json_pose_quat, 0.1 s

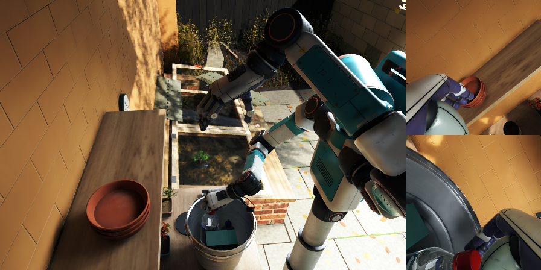R 446 -77 264, 25 -29 -92, 95 25 18, 27, tips 16 20 122, 22 61 123, 4 62 123, -12 56 120, -28 58 108. L 439 109 853, 0 0 -100, -100 0 0, 88, tips 15 3 123, 21 -99 120, 4 -101 123, -12 -101 119, -28 -99 100. Camera 533 610 1205, -6 -78 -62, -100 9 0
{"right": {"position": [0.446, -0.077, 0.264], "rotation": [0.190, 0.610, 0.769, -0.037], "gripper": 0.027, "thumb": [0.016, 0.020, 0.122], "index": [0.022, 0.061, 0.123], "middle": [0.004, 0.062, 0.123], "ring": [-0.012, 0.056, 0.120], "little": [-0.028, 0.058, 0.108]}, "left": {"position": [0.439, 0.109, 0.853], "rotation": [0.001, 0.707, -0.708, 0.000], "gripper": 0.088, "thumb": [0.015, 0.003, 0.123], "index": [0.021, -0.099, 0.120], "middle": [0.004, -0.101, 0.123], "ring": [-0.012, -0.101, 0.119], "little": [-0.028, -0.099, 0.100]}}

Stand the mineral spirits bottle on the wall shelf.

{"right": {"position": [0.444, -0.075, 0.310], "rotation": [0.191, 0.610, 0.768, -0.036], "gripper": 0.012, "thumb": [0.017, 0.048, 0.113], "index": [0.020, 0.047, 0.119], "middle": [0.005, 0.053, 0.119]}, "left": {"position": [0.438, 0.109, 0.854], "rotation": [0.000, 0.707, -0.708, 0.000], "gripper": 0.086, "thumb": [0.015, -0.005, 0.123], "index": [0.021, -0.097, 0.121], "middle": [0.004, -0.099, 0.123], "ring": [-0.013, -0.101, 0.119], "little": [-0.028, -0.099, 0.099]}}
